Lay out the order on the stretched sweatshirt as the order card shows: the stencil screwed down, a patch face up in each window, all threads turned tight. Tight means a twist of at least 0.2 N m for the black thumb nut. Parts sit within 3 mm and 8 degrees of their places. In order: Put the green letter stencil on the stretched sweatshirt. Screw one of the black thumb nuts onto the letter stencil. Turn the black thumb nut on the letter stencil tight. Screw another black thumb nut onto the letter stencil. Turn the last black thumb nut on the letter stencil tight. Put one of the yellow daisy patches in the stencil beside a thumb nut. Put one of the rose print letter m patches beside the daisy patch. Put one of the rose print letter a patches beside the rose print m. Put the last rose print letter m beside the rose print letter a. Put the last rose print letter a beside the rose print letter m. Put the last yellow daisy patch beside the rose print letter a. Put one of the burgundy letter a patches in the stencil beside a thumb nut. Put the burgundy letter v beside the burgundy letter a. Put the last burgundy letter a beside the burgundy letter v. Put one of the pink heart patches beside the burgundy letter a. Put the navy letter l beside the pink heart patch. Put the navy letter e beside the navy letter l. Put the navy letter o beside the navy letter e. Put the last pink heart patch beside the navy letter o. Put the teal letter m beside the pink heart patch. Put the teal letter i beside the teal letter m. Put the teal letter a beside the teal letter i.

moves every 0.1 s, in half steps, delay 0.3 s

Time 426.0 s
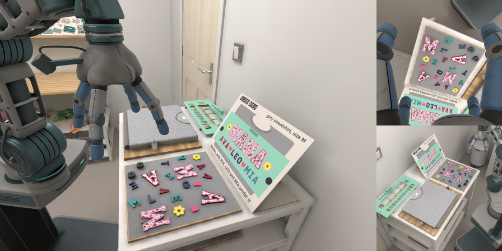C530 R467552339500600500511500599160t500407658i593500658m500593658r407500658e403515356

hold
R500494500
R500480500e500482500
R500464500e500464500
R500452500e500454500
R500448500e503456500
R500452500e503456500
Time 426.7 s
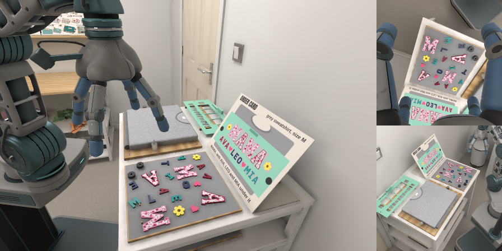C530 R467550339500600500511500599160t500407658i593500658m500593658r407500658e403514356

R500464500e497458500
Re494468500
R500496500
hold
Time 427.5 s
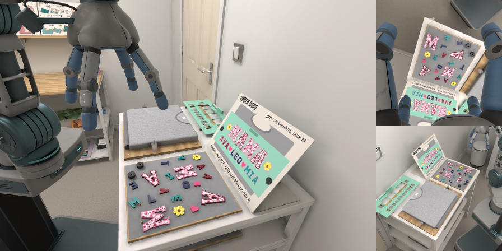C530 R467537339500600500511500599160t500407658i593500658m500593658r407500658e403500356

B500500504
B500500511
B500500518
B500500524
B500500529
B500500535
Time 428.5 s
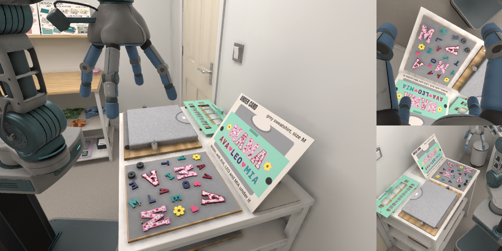C530 R471537351500600500501500600160t500407658i593500658m500593658r407500658e405500362

B500500560
B500500564
B500500568
B500500571
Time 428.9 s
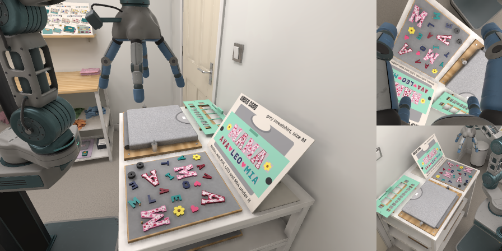C530 R474537367500600500488500599160t500407658i593500658m500593658r407500658e408500371

B500500575
R500500503 B500500578
B500500580
B500500581
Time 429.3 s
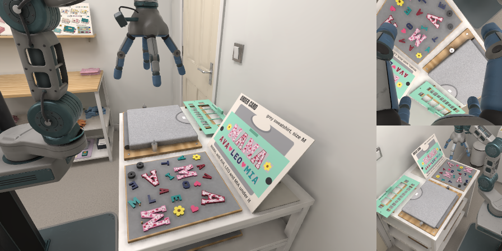C530 R475537396500600500465500594160t500407658i593500658m500593658r407500658e410500383

B500500583
B500500584
B500500584
B500500584
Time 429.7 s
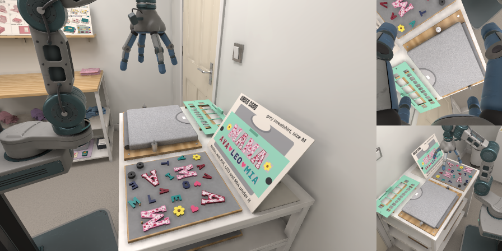C530 R468537426500600500444500583160t500407658i593500658m500593658r407500658e408500397

B500500584
B500500583
B500500581
B500500579
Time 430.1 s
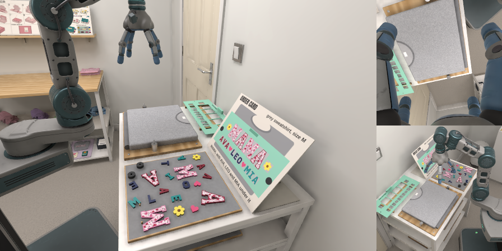C530 R453537455500600500424500565160t500407658i593500658m500593658r407500658e403500412

B500500576
B500500574
B500500571
B500500567
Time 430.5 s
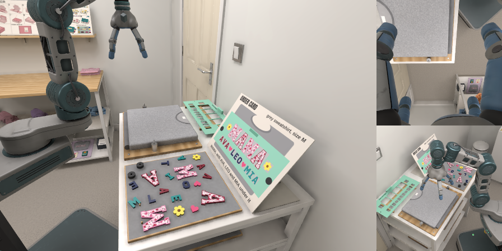C530 R435537475500600500412500547160t500407658i593500658m500593658r407500658e394500424

R501500499 B500500563
B500500558
B500500554
B500500549
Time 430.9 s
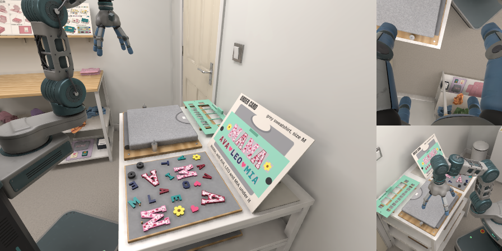C530 R413537492500600500404500526160t500407658i593500658m500593658r407500658e385500432

B500500544
B500500538
B500500532
R503498500 B500500526
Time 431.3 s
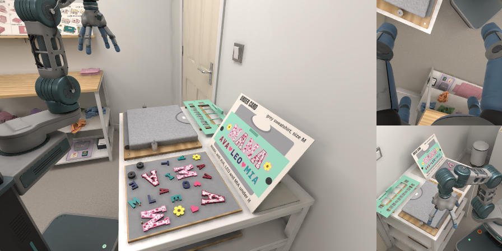C530 R391537502500600500400500507160t500407658i593500658m500593658r407500658e376500437

B500500521
B500500515
B500500508
B500500501
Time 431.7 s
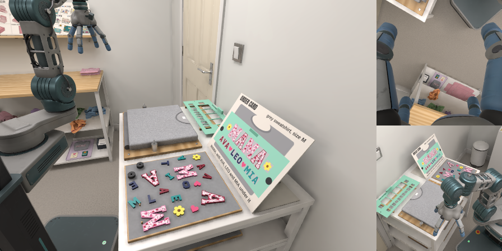C530 R379537505500600500400500497160t500407658i593500658m500593658r407500658e370500440

B502500489
B506500473
R503502500 B510500457
B512499445
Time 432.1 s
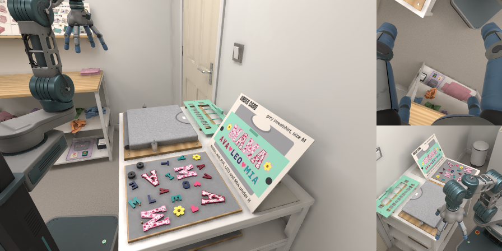C530 R375537506500600500400500494160t500407658i593500658m500593658r407500658e369500440

R503500500 B513499436
B515499431
R501500499 B515499432
B514499435
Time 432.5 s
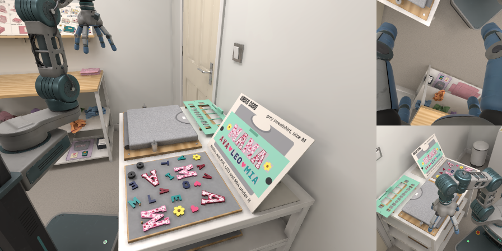C530 R386537506500600500400500503160t500407658i593500658m500593658r407500658e375500441

B513499443
B511499454
B507500468
R499498501 B503500484
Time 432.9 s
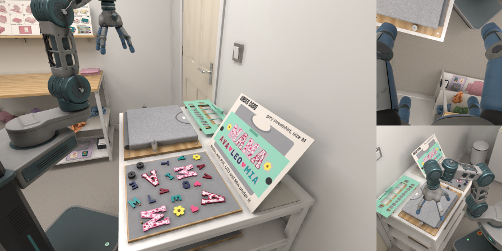C530 R414537502500600500403500526160t500407658i593500658m500593658r407500658e387500441

R496498501
B501500500
B501500498
B501500496
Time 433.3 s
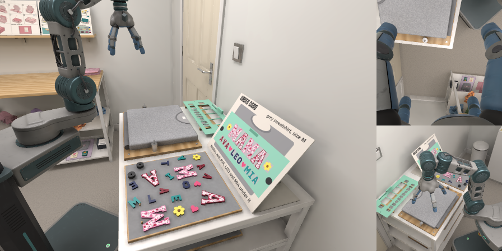C530 R427537498500600500407500536160t500407658i593500658m500593658r407500658e393500441

B501500493
B501500492
B502500490
B502500489
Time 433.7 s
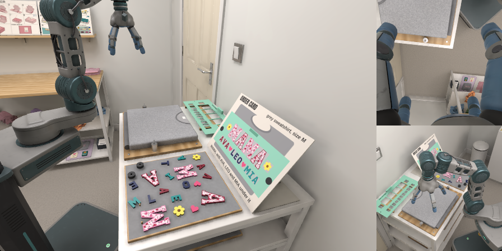C530 R427537498500600500407500537160t500407658i593500658m500593658r407500658e393500441

B503500488
B503500488
B503500487
B503500486
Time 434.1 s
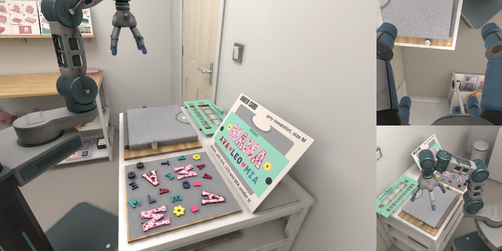C530 R430537497500600500408500539160t500407658i593500658m500593658r407500658e394500440

B503500485
B503500484
B504500483
B504500483
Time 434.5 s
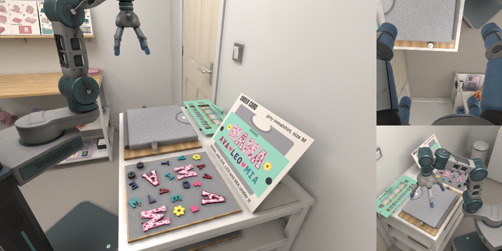C530 R434537495500600500410500543160t500407658i593500658m500593658r407500658e397500440

B504500483
B504500483
B504500483
B504500483
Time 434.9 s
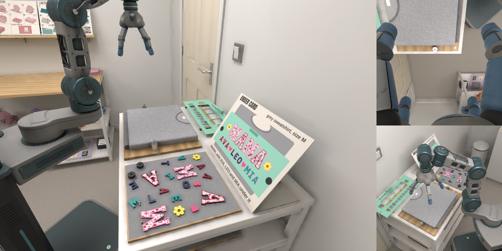C530 R440537492500600500412500548160t500407658i593500658m500593658r407500658e399500439

B503500483
B503500483
B504500483
B504500484
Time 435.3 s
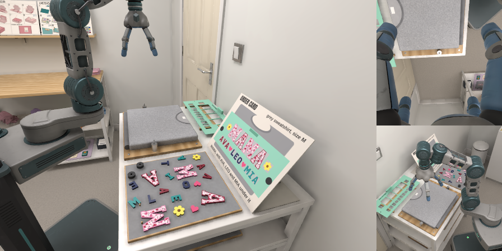C530 R445537489500600500415500552160t500407658i593500658m500593658r407500658e402500438

B503500485
B503500487
B503500487
B503500488
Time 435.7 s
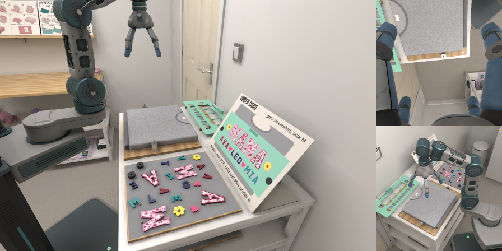C530 R451537485500600500418500557160t500407658i593500658m500593658r407500658e405500437

B502500489
B502500491
B502500492
B502500493
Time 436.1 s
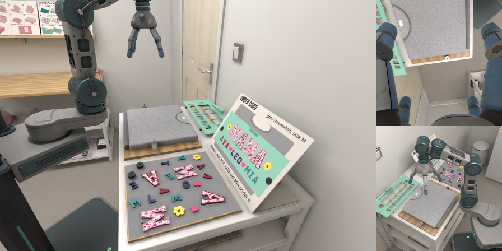C530 R455537482500600500420500560160t500407658i593500658m500593658r407500658e407500436

B501500494
B501500496
hold
hold
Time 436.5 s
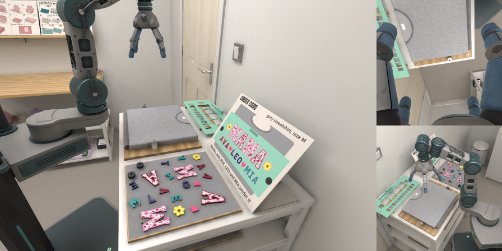C530 R457537481500600500421500562160t500407658i593500658m500593658r407500658e408500435

hold
hold
hold
hold
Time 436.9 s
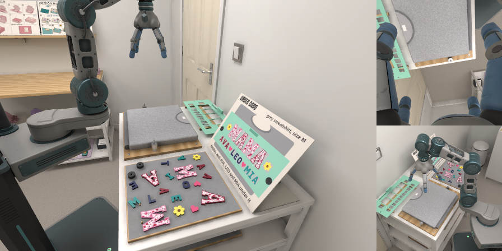C530 R458537480500600500422500562160t500407658i593500658m500593658r407500658e409500435

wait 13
Ri502500499r498500499
Ri510500495r490500495
Ri519500490r481500490
Ri518500490r482500490
Ri519500487r481500487
Ri515500488r485500488
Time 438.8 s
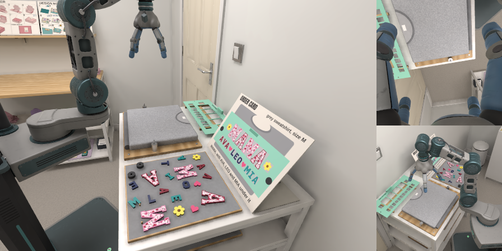C530 R458537480500600500422500562160t500407658i594500657m500593658r406500657e409500435

hold
hold
hold
Rr499500500 B500500496
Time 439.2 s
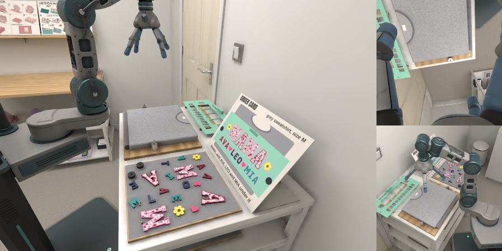C530 R458537480500600500422500562160t500407658i618500643m500593658r382500643e409500435

B500500483
B500500465
R503500497 B500500449
B500500440
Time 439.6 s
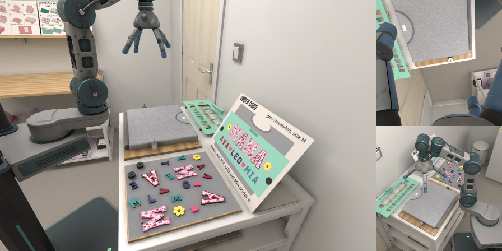C530 R458537480500600500422500563160t500407658i624500638m500593658r376500638e409500435

R500500497 B500500436
B500500438
B500500445
B500500458
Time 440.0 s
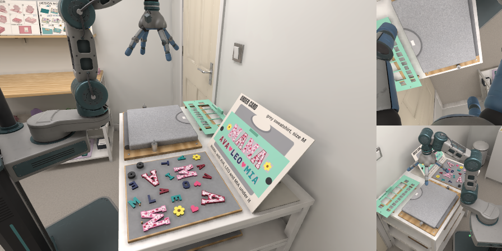C530 R467537465500600500432500573160t500407658i624500638m500593658r376500638e412500428

B500500475
R500500503 B501500489
R498500504 B505500487
R500500503 B513500471
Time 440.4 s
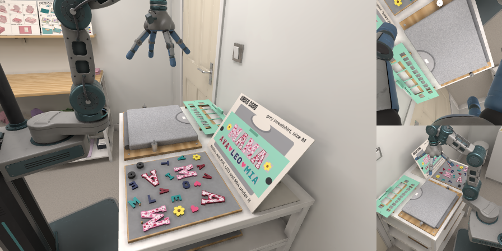C530 R476537445500600500445500583160t500407658i624500638m500593658r376500638e415500418

R504500499 B520499453
R506502497 B524499442
B525499439
B523499443
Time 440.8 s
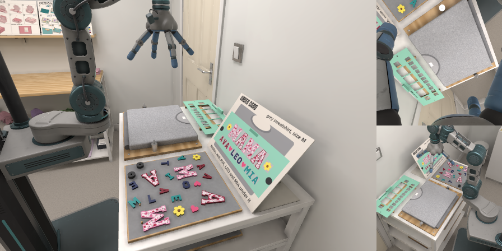C530 R478537442500600500448500586160t500407658i624500638m500593658r376500638e418500416

B519499453
B513499469
B506500488
R497498503
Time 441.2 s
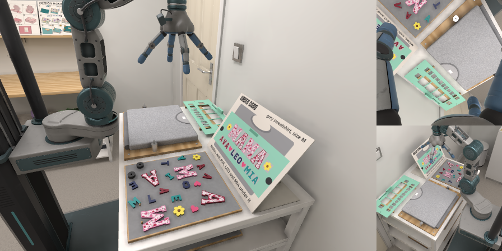C530 R492537425500600500464500593160t500407658i624500638m500593658r376500638e428500410

hold
hold
hold
hold
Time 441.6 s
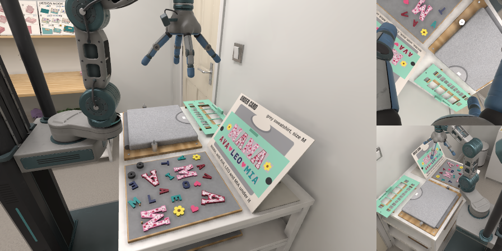C530 R497537416500600500471500596160t500407658i624500638m500593658r376500638e431500408

hold
R503502503500502500500
R507506507500508500500
R515512516500514500500e511502498
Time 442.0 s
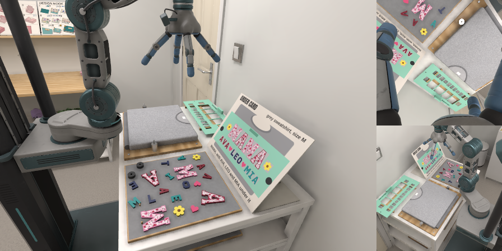C530 R497537417500600500471500596160t500407658i624500638m500593658r376500638e431500408

R523520525501522499500e519502494
R529528533501530499500e523502496
R533534543501536499500e526504498
R533542554501542499500e528506501
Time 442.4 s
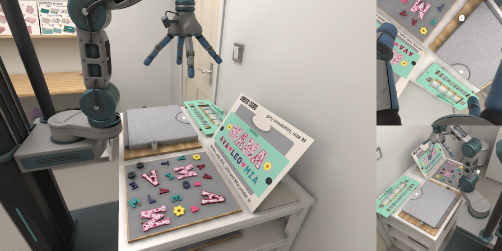C530 R499539419500600500478500598160t500407658i624500638m500593658r376500638e433501408

R531550564503548497500e529510506
R527554572503552497500e529512509
R523560582503556497500e529514514
R514564587504558496500e526516520
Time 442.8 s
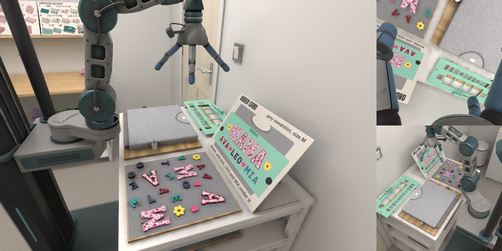C530 R505546427501600500502500600160t500407658i624500638m500593658r376500638e439501408

R504568591504558496500e521518524
R492568593503558497500e517522525
R485570594504558496500e514526528
R479570587504556496500e506522527
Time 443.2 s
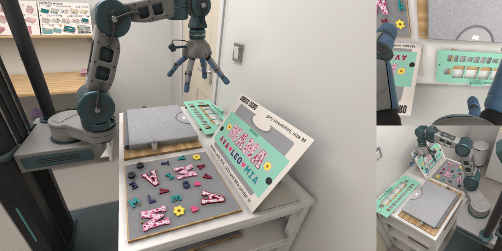C530 R510561446503600501547498588160t500407658i624500638m500593658r376500638e445504411

R470566581506550497500e502522526
R467562573506546497500e497524524
R467556562506540497500e495522521
R468548551506534497500e495516521
